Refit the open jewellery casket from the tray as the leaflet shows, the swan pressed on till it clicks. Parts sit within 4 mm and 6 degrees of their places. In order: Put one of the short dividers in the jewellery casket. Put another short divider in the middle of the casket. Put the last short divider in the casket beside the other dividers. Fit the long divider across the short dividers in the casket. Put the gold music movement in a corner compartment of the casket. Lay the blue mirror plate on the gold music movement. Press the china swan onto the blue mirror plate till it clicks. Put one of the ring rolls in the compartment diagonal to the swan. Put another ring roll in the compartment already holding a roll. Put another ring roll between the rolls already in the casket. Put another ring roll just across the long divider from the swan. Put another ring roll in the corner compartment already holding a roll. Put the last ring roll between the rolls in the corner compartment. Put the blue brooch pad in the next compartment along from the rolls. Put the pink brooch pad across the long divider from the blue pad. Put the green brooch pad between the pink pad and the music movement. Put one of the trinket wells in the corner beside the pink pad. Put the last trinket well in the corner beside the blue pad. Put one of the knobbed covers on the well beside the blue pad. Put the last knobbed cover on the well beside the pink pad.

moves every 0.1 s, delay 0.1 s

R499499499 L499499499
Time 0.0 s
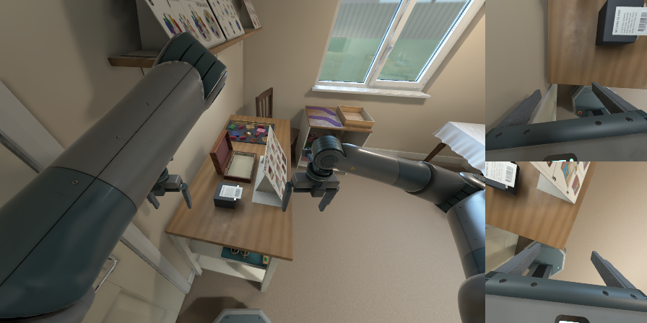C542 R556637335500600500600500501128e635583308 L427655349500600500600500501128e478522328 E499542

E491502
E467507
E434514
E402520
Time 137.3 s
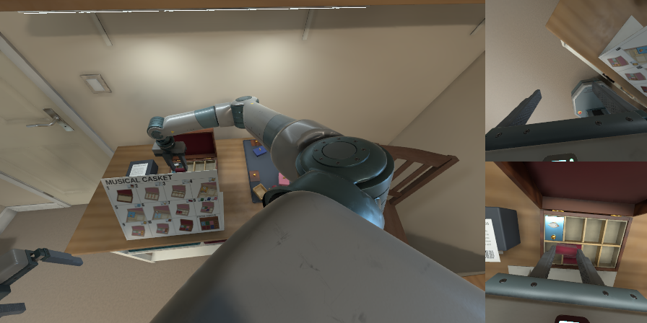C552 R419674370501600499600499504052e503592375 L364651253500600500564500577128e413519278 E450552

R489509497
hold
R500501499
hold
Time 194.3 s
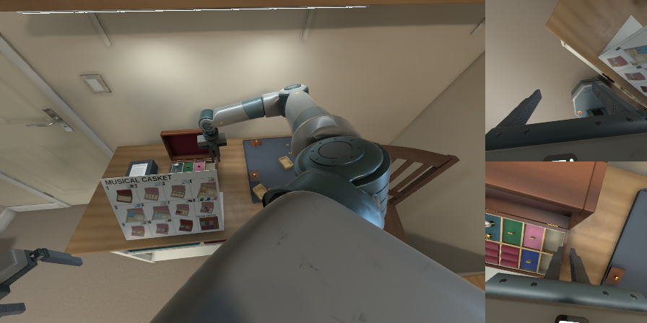C552 R469676386500600500598500520019e551584382 L364651253500600500564500577128e412519278 E450552

R581501505499495500500
R580501505499495500500
R580501505500495499500
R580501504500495499500
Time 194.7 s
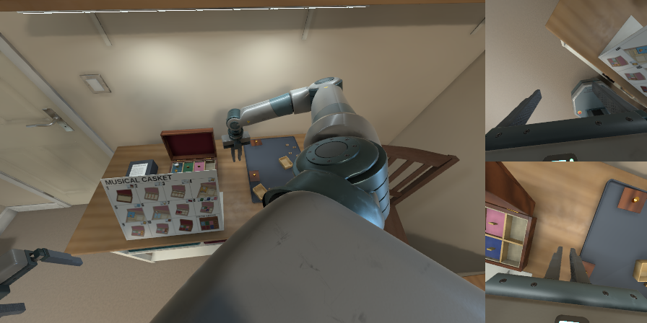C552 R496677389500600500597501526019e574576378 L364651253500600500564500577128e412519278 E450552

R580501504500495499500
R580501505500495500500
R580501505500495500500
R581501505500495500500
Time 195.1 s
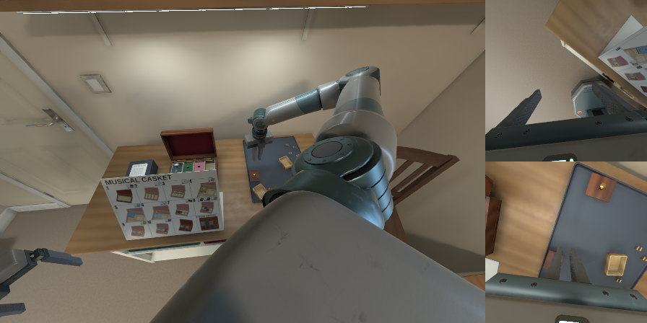C552 R527678391500600500594500533019e597562368 L363651253500600500564500577128e412519278 E450552

R579501505500495500500
R573503505500495500500
R564505504500496500500
R547509502500497499500
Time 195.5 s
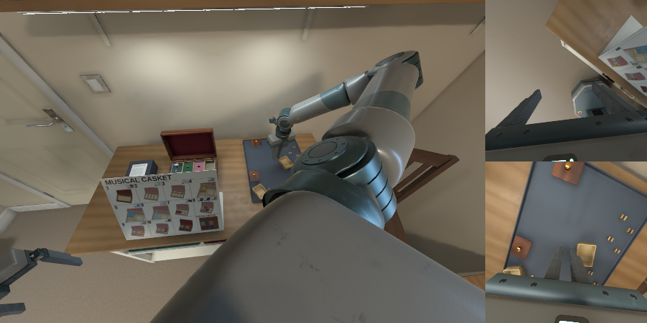C552 R550679393500600500593500538019e605554363 L363651253500600500564500577128e411519278 E450552

R529511501501497499500
R513509500
hold
R501501498500500500500
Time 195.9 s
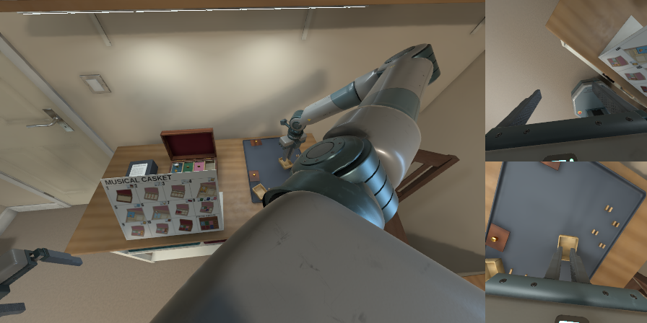C552 R563683394500600500591500541019e607551360 L363651253500600500564500577128e411519278 E450552

hold
R500498499
hold
hold
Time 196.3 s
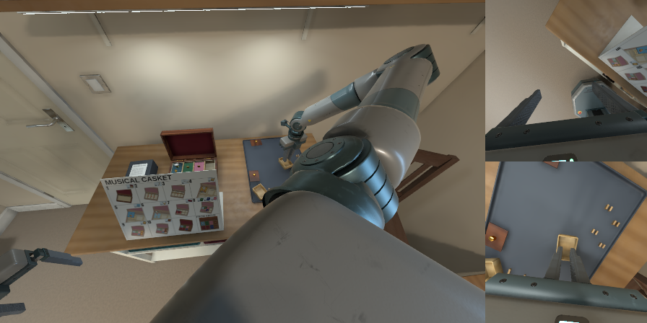C552 R563683394500600500591500541019e607551361 L363651253500600500564500577128e411519278 E450552

R500507499
R500515499
R500520499
R500519500
R500513499
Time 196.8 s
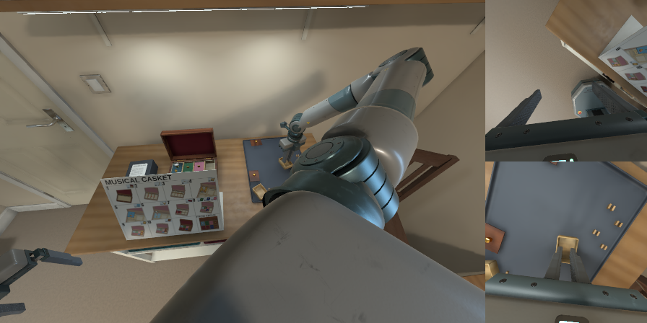C552 R563687395500600500591500541019e606553362 L363651253500600500564500577128e412519278 E450552

R501506498
hold
R500499498500500500510
hold
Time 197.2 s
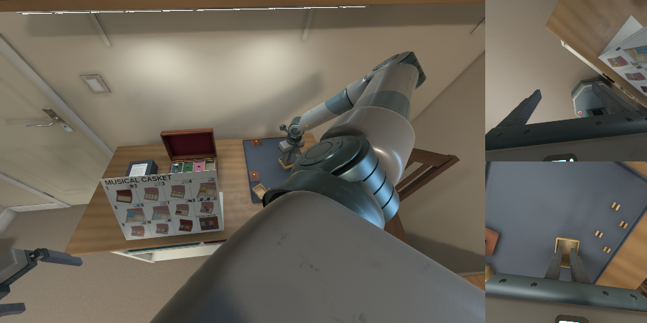C552 R563691394500600500591500541019e604555363 L363651253500600500564500577128e412519278 E450552

R500498499
hold
hold
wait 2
R500488499
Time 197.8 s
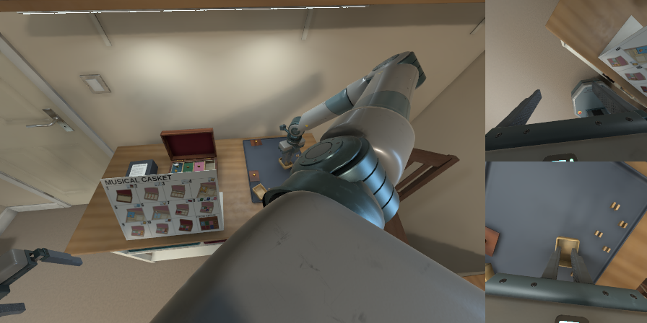C552 R563691394500600500591500541025e604555363 L363651253500600500564500577128e412519278 E450552

R498476498
R485466496501502500500
R469465492500504500500
R447473487500506500500
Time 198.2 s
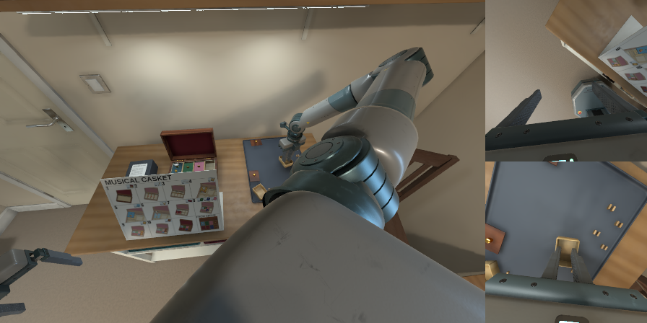C552 R562685394500600500591500541025e606552361 L363651253500600500564500577128e411519278 E450552

R431484484500506500500
R421493482500507500500
R417497483500507500500
R416497484500507500500e457538527
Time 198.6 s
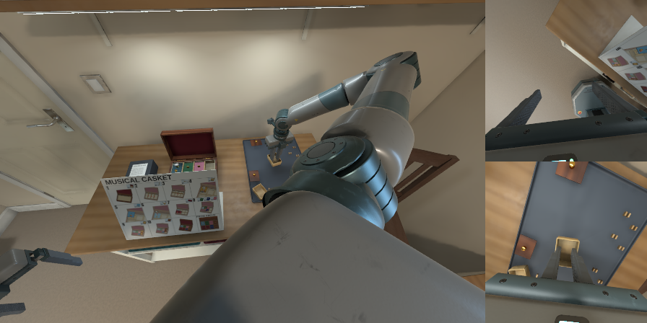C552 R541678390500600500594500534025e602557365 L363651253500600500564500577128e412519278 E450552

R416497486500506500500e449537528
R415497489501506500500
R415497492501507500500
R415497495501507501500
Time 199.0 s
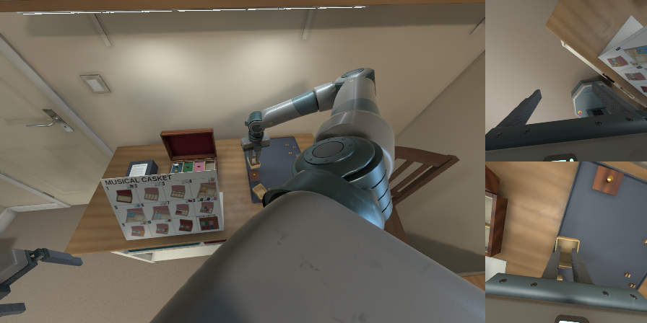C552 R512678385501600500596500527025e586570374 L363651253500600500564500577128e412519278 E450552

R415497498500507501500
R416498500500507501500
R416498502500507500500
R421500503501506500500
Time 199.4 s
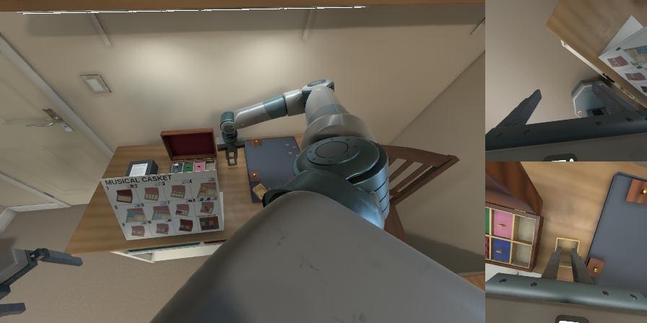C552 R480678385500600500599500517025e557583381 L364651253500600500564500577128e412519278 E450552

R429502502501505500500e432516503
R449507501501504501500
R469511500501504501500
R486509500
